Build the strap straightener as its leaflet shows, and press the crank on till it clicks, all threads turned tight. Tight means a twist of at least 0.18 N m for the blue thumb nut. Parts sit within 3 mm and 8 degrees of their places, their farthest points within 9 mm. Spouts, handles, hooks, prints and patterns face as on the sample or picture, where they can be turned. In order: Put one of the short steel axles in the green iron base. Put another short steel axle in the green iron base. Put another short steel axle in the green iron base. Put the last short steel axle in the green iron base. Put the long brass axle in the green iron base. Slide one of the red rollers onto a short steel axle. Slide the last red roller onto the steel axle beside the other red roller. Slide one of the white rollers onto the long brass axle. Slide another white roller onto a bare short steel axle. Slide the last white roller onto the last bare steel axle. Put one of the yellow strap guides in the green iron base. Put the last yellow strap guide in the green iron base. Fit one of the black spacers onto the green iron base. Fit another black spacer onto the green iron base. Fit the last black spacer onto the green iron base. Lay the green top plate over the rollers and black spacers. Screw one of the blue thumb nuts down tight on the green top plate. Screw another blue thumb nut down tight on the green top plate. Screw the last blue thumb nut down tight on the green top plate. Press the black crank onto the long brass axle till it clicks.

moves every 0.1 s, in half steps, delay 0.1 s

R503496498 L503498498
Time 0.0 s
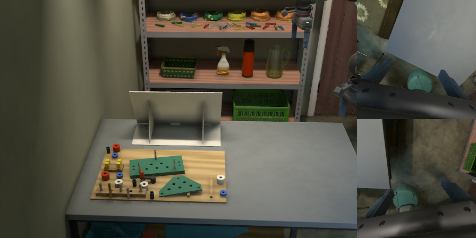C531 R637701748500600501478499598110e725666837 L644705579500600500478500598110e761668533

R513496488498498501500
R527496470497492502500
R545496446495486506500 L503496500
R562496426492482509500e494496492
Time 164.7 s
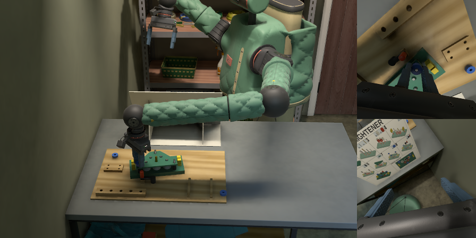C531 R474700741482590461408499540110e456646885 L457764602500600500445500583025e583696607

L501496502500618500500
L501496502500620500500e486512501
L502496503500620500500
L501496502500620500500e486512501
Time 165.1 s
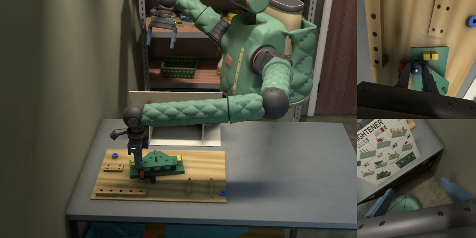C531 R474700741482590461408499540110e456646885 L457764602500600500523500597026e583698606

L501496502500618500500
L500496503500620500500e486514501
L500496503498618501500
L500496503500622500500e486514501
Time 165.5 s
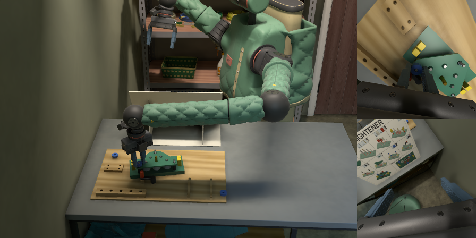C531 R474700741482590461408499540110e456646885 L457764602500600500587500549026e583701606

L501498502500620500500e488510501
L501498502500618500500
L501498504500618500500e486514501
L501498504500614500500
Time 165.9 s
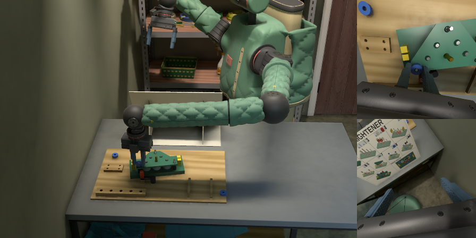C531 R474700741482590461408499540110e456646885 L457764602500600500590500457026e584703605

L500496503500596500500e487506502
L501496502501572502500
L500496503500540500500
L502496503500516500500
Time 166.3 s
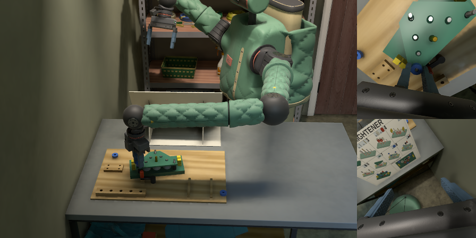C531 R474700741482590461408499540110e456646885 L457764601500600500554500416025e584704605

hold
hold
L502496503500522500504
L502496503500542500500
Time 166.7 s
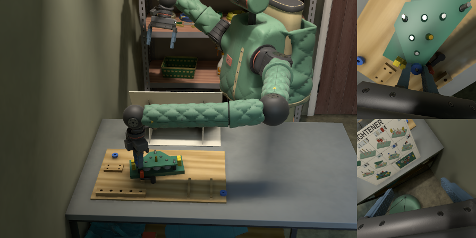C531 R474700741482590461408499540110e456646885 L457764602500600500547500412025e584704605

L500496503500550500500
L500496503500548500500e487506502
L500496503500534500500
hold
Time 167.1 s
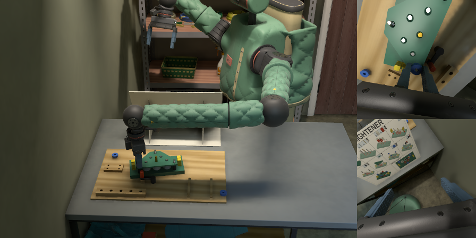C531 R474700741482590461408499540110e456646885 L457764602500600500521500402025e583705605

hold
hold
L502496503500502500510
L502496503500502500505
hold
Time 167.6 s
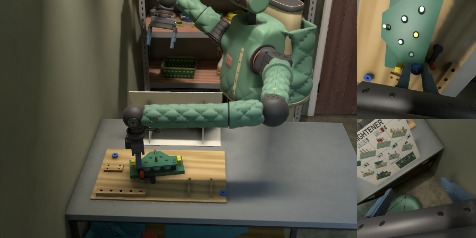C531 R474700741482590461408499540110e456646885 L457764602500600500514500401031e583705605

hold
hold
hold
L500496503498490501500
L500496503498472501500
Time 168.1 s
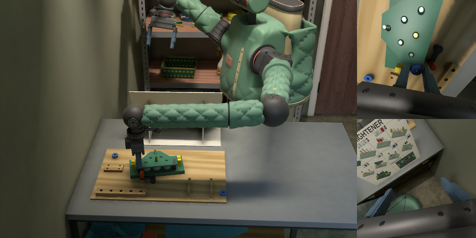C531 R474700741482590461408499540110e456646885 L457764602500600500514500401029e584705605

L501496502500450500500e485498504
L501496502500428500500
L501496502500414500500e488494504
L502498503500410500500
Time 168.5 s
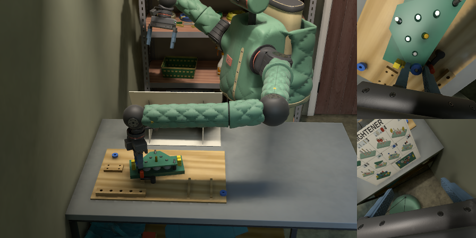C531 R474700741482590461408499540110e456646885 L457764602500600500552500415029e584704605

L501496502500420500500
L500496503500438500500e485500504
L501496502500458500500
L501496502500482500500
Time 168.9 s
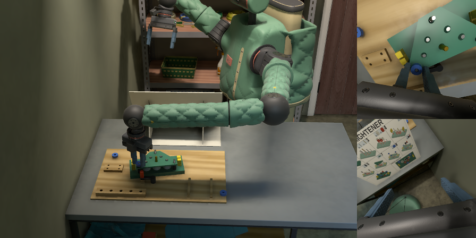C531 R474700741482590461408499540110e456646885 L457764602500600501588500452029e584703605

hold
hold
L501496504500500500489
hold
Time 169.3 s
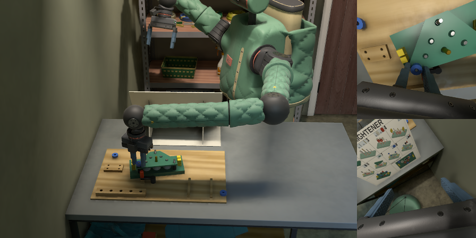C531 R474700741482590461408499540110e456646885 L457764601500600501590500456029e584703605

hold
hold
L501494502497506500500
L501494502497514500493
L501494502500522500504
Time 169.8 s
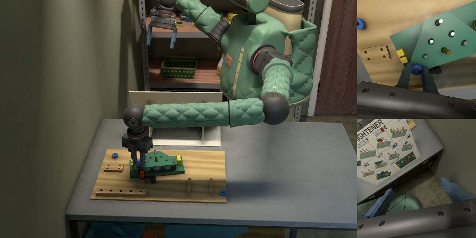C531 R474700741482590461408499540110e456646885 L457764602500600500589500455024e584703605

L500494503500528500500
L500494503500524500500
L500494503500516500500
hold
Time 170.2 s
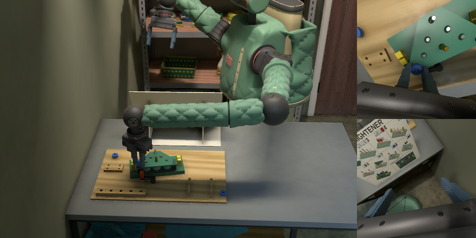C531 R474700741482590461408499540110e456646885 L457764602500600500583500444025e584704605

hold
hold
hold
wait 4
L501492504500502500510
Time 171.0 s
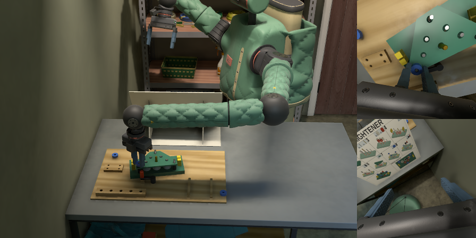C531 R474700741482590461408499540110e456646885 L457764602500600500581500442025e583704605

L501492504500502500505
hold
L501498502
hold
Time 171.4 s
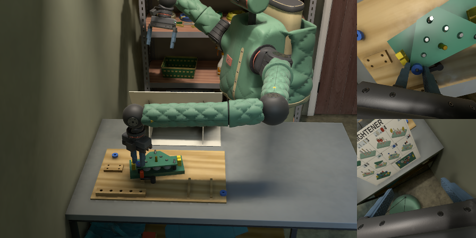C531 R474700741482590461408499540110e456646885 L457763602500600500581500441030e583703605

hold
hold
hold
L502486503498496501500
L501470502498486501500e491488504
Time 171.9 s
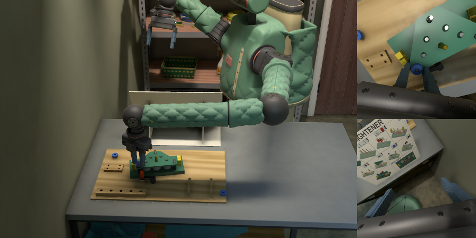C531 R474700741482590461408499540110e456646885 L457763602500600500581500441030e583704605

L499460506500462500500e485482506
L491460512500428500500e474480509
L484474522500406500500e470486510
L476488528500394500500e461490512
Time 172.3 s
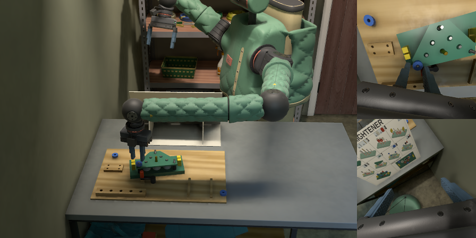C531 R474700741482590461408499540110e456646885 L456757603500600500596500473030e583700606

L474500532500394500500e461492512
L474506532500394500500e457494512
L474506532500394500510e457494512
L474508532500394500500e460496513
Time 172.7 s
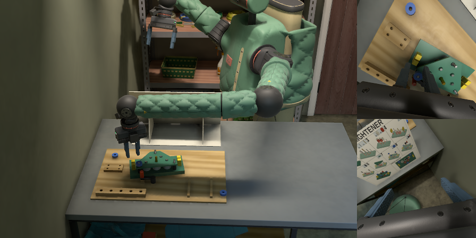C531 R474700741482590461408499540110e456646885 L449758610500600500583500555030e576697609

L474510532500396500500e455496514
L474510532500394500500e456496515
L474508532500394500500e456494515
L474510532500394500500e455494516
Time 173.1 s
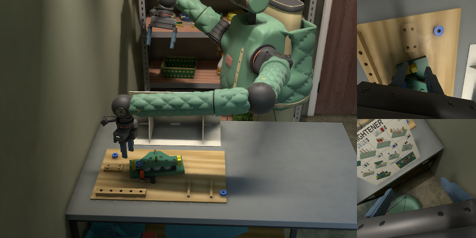C531 R474700741482590461408499540110e456646885 L444761616500600500523500597040e570694611

L474508532500394500500e453494518
L474508532500396500500e456496518
L474508532498396501500e456496518
L474508532498392501500e454494519
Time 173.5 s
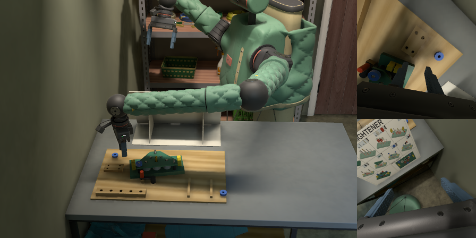C531 R474700741482590461408499540110e456646885 L438763622500600500451500587040e564692614

L474510532500394500500e456494521
L474510532500396500500e454494522
L475510534500396500500e452494523
L476512531500394500500e455494524
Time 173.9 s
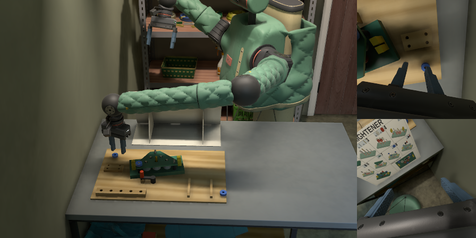C531 R474700741482590461408499540110e456645885 L433766627500600500408501539040e559690617

L479514528500400500500e457498522
L484514522500416500500e463502518
L489512516498436501500e471502514
L495508506498460501500
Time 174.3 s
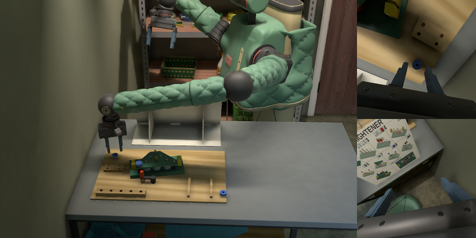C531 R474700741482590461408499540110e456645885 L429770632500600500405500470040e552687621

L500502503500480500500
hold
hold
hold
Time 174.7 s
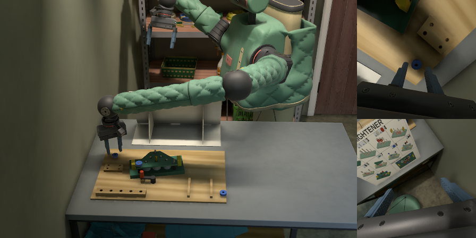C531 R474700741482590461408499540110e456645885 L428771633501600500408501462040e552687621

hold
L501498502
hold
L503498500
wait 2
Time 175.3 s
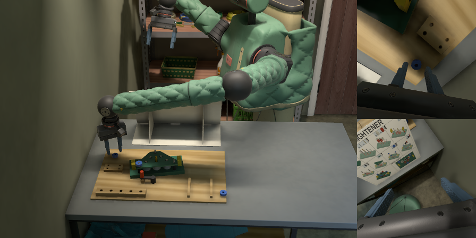C531 R474700741482590461408499540110e456645885 L428771633501600500408501462040e552687621

hold
L501508504
L501520504
L502524503
L501516502
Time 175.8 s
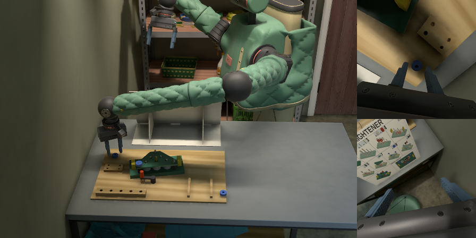C531 R474700741482590461408499540110e456645885 L429774633501600500408501462040e551689620

L501508502
L501502502
hold
L501496502500500500482
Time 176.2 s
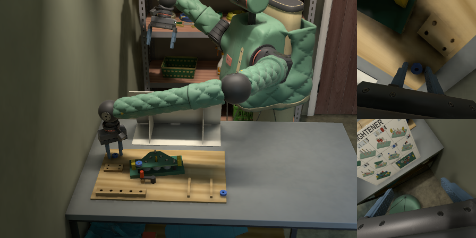C531 R474700741482590461408499540110e456645885 L429776633501600500408501462040e551690620

hold
hold
hold
hold
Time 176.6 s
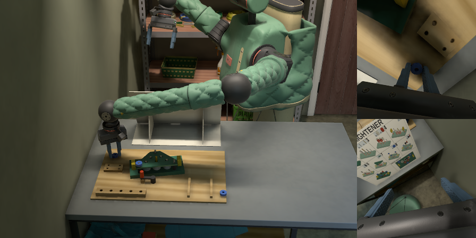C531 R474700741482590461408499540110e456645885 L428776633501600500408501462025e551690620

hold
L510488500498498501500
L522472496498496501500
L544458489500492500500e534484489
L572454483500488500500e556480481
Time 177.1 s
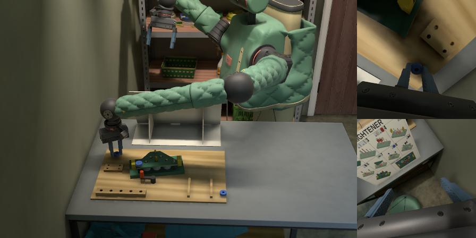C531 R474700741482590461408499540110e456645885 L433772632500600500409500459025e556687619

L592452479500484500500e578480474
L598454477502484499500e582488473
L600454477502482499500e588492474
L600456477502482499500e586500475
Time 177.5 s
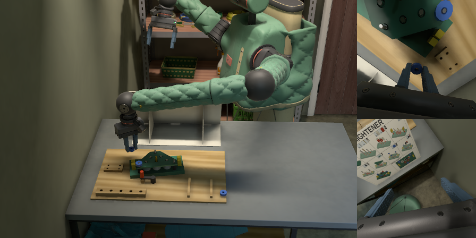C531 R474700741482590461408499540110e456646885 L450764627500600500413500451025e571683614

L592462479499484498500e584524472
L586466481499486498500e575534474
L566480485499490498500e554528482
L540492493502494499500e525510494
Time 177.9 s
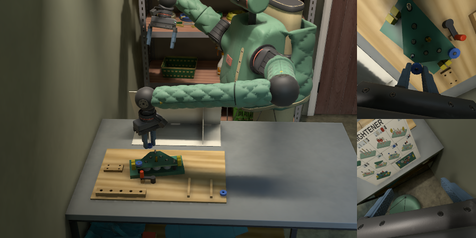C531 R474700741482590461408499540110e456646885 L468757623500600500419500441025e591686608

L520500497
L507502500500498500500
L504500502
hold
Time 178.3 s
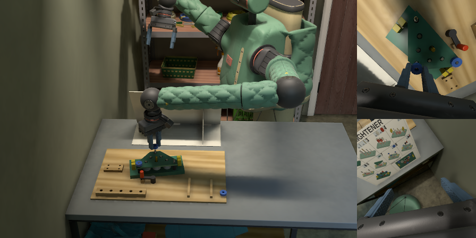C531 R474700741482590461408499540110e456646885 L472758622500600500421500439025e597687607

hold
hold
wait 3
L500498503
hold
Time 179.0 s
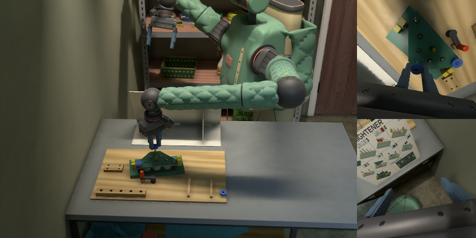C531 R474700741482590461408499540110e456646885 L472758622500600500421500439025e597687607

L500496503
hold
hold
L501500502
L500506503
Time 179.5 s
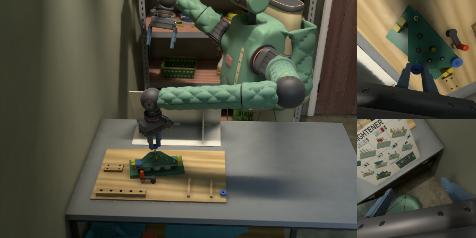C531 R474700741482590461408499540110e456646885 L472758622500600500420500439025e597687607

L500514503
L502518503
L502512503
L501508502
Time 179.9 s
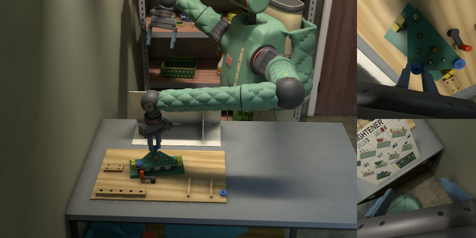C531 R474700741482590461408499540110e456646885 L472761622500600500421500439025e596688607

L500504503
L502506503500504500500
L502504503500522500500
L501500502500548500500e487506500
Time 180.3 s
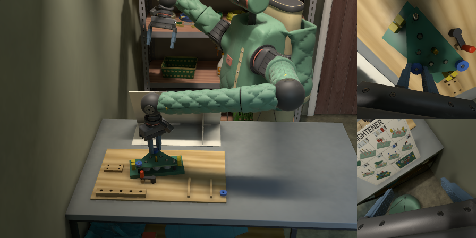C531 R474700741482590461408499540110e456646885 L472763622500600500417500444025e596690606

L500500503500580500500
L500500503500602500500e486512498
L500500503500616500500
L500500503500618500500e489512498
